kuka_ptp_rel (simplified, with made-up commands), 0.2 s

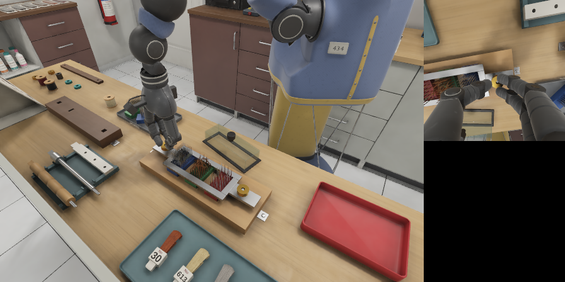R joints -9 136 -13 116 -48 30 -96, 550 -636 85, -1 -1 -100, -75 -66 1, 8, tips 0 -16 177, 15 14 178, -15 14 178. Torso joints 495. Base. Camera 1036 -486 512, -75 -3 -66, -3 100 -1

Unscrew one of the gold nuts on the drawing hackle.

PTP_REL {A1 -0.38, A2 2.03, A3 -1.62, A4 0.44, A5 3.06, A6 0.56, A7 -20.61}
GRIP(22.1)
SET_index({index_x 0.0, index_y 1.1, index_z -0.1})
SET_middle({middle_x 0.0, middle_y 1.0, middle_z -0.1})
